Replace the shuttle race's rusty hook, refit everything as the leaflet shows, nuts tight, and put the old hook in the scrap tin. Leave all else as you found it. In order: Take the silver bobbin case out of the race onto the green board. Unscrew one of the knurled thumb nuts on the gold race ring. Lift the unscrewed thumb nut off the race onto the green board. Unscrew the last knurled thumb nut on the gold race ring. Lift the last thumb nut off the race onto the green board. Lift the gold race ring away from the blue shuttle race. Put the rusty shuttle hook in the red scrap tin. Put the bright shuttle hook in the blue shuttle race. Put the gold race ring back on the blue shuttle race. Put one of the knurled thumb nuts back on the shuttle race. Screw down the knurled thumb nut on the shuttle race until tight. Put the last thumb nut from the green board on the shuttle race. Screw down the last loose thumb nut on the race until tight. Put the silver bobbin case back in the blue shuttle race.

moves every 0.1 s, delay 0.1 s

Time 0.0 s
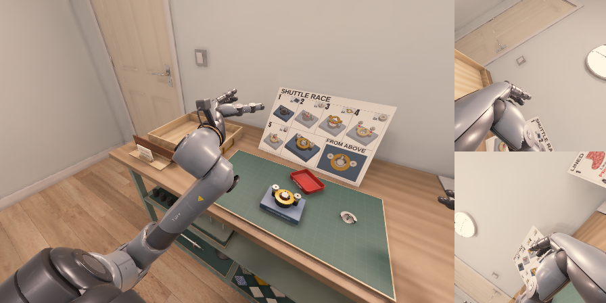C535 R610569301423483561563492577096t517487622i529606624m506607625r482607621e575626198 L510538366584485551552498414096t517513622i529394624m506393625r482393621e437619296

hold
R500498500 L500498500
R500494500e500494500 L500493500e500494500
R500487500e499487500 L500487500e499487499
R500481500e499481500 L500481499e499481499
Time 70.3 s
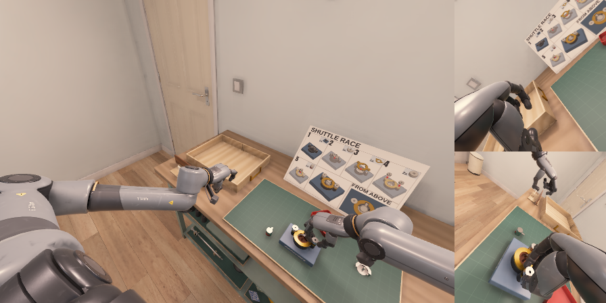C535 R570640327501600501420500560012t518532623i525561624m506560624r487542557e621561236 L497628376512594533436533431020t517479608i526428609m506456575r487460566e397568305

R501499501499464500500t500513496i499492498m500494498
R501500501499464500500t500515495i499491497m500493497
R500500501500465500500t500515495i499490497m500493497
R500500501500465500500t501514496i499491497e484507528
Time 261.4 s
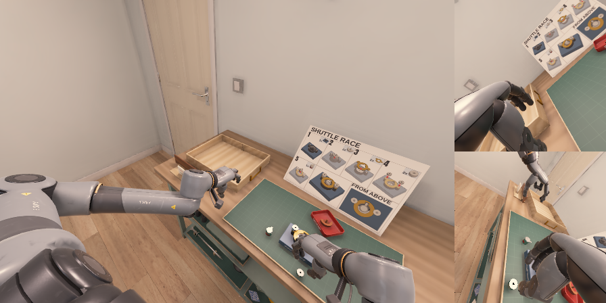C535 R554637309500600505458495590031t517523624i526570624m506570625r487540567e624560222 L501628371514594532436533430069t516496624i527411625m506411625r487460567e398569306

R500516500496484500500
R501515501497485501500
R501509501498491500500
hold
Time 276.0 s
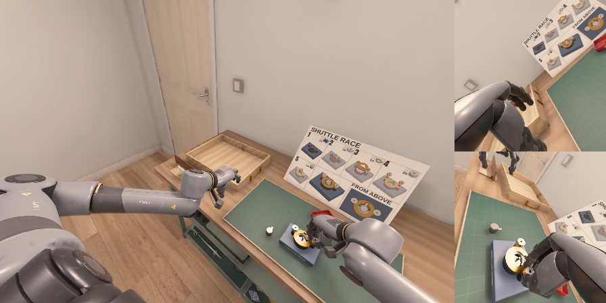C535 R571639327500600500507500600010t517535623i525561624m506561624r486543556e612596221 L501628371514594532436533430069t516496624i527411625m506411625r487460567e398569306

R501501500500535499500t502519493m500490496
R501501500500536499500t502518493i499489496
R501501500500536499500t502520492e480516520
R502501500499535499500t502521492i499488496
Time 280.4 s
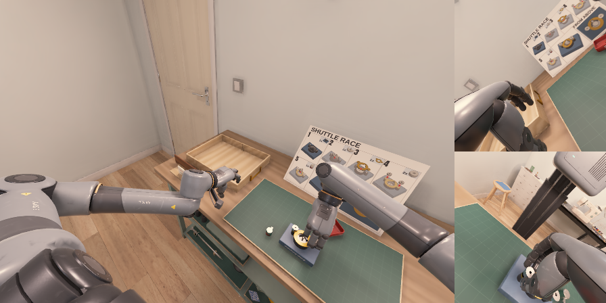C535 R571639327500600500432500426017t517530623i525561624m506565624r487540567e599578262 L501628371514594532436533430069t516496624i527411625m506411625r487460567e398569306

R501500499500534500500t505540481i499482492m500479491e520503478
R500500499500535500500t504532485i499484494m500484493r500500497
R500500499500535500500t504527488i499486495m500486493r500500497
R499499499500535501500t505529486i499485494m500484492r500500497
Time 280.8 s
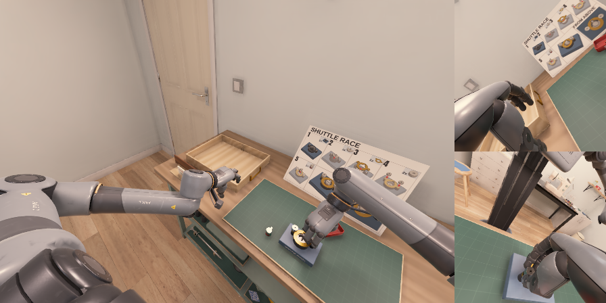C535 R571640327501600499407500463010t516535622i525560624m506562624r487540563e607580252 L501629371514594532436533430069t516496624i527411625m506411625r487460567e398569306

R500500500501535500500t504527488i499486495m500485493r500500497
R500500500501535500500t503521491i499490496m500489495r500500497e518500469
R500500500500535500500t503521491i499489496m500488495
R500500500500535500500t503523490i499488495r500501497
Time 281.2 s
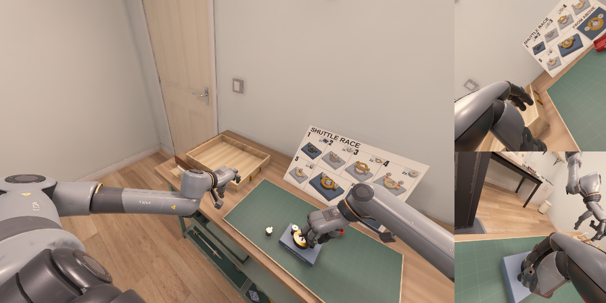C535 R571639327500600500401500515010t517535622i525561624m506562624r487540560e614580239 L501628371514594532436533430069t516496624i527411625m506411625r487460567e398569306

R500500500500534500500m500487494
R501500500500534500500t503523491
R501500500500535500500r500501499
R501500500500535500500t503524490
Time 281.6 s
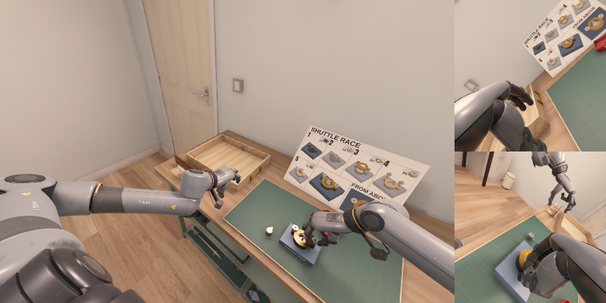C535 R571639327500600499425501567010t517535622i525561624m506562624r487541557e619580228 L501628371514594532436533430069t516496624i527411625m506411625r487460567e398569306

R500500500500535500500
R501500499500535500500 L501500500
R501500499500535499500
R501500500500535499500
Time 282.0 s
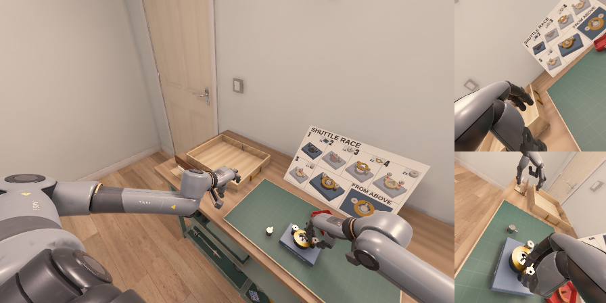C535 R571639326499600499462500593010t517535622i525561624m506562624r487542557e618586222 L501628371514594532436533430069t516496624i527411625m506411625r487460567e398569306

R501500500500535499500
R501501500500535499500
R501501500500535499500
R502500500500535499500
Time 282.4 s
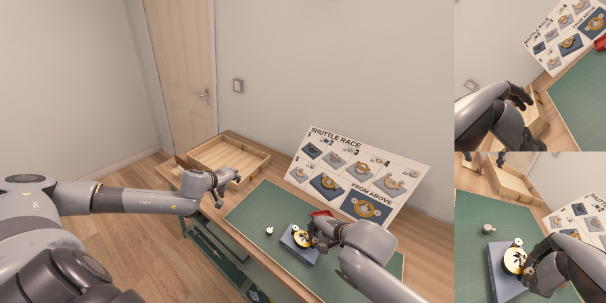C535 R571639327500600500514500599010t517535622i525561624m506562624r487542557e612597223 L501628371514594532436533430069t516496624i527411625m506411625r487460567e398569306

R502501500499535499500e483518517
R502501500499535499500
R503500500499535499500
R503500500500533499500t501519493i499490497m500490496r500501500
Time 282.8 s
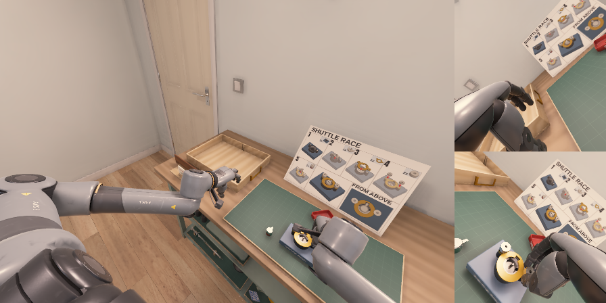C535 R571639327499600500562500579010t518535622i525561624m506562624r487542557e603604230 L501628371514594532436533430069t516496624i527411625m506411625r487460567e398569306

R503500499500522499500t500507498i500496499m500497499
R503500499499509499500t499500500i500501500m500501500r500499500
R503501499499498500500t500499500i500502500m500502500r500499500
R502501498499491500500t500499500i500502500m500502500e509493495
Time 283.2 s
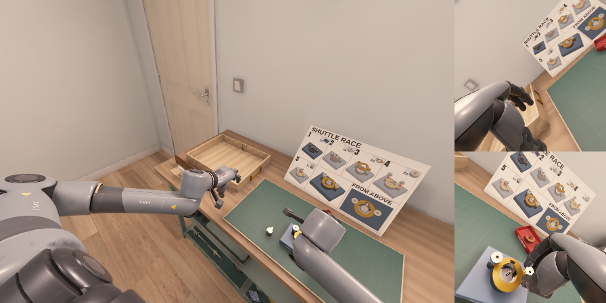C535 R571639327500600500579500561014t518532623i525562624m506562624r487542557e599607234 L501628371514594532436533430069t516496624i527411625m506411625r487460567e398569306

R501501499499480500500t500499499i500502500m500503500
R500500500500470500500t499495499i501506500m500506500r500500502
R499500499500465501500t499492499i501508500r500499505
R499500499500464501500t499493501i501506501m500504501r500499505
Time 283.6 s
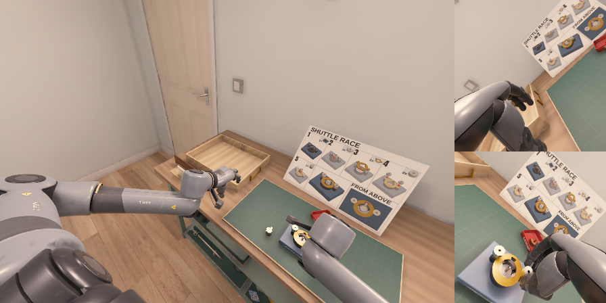C535 R571640327501600500552500586025t517527622i525568624m506568624r487541559e606602227 L501628371514594532436533430069t516496624i527411625m506411625r487460567e398569306

R499500499500464501500t499496501i500501501r500499506e521478483
R499500499500465501500t500499501i500499500m500501500r500499505
R499499499500465502500i500499500m500501500r500500504
R500499500500465502500
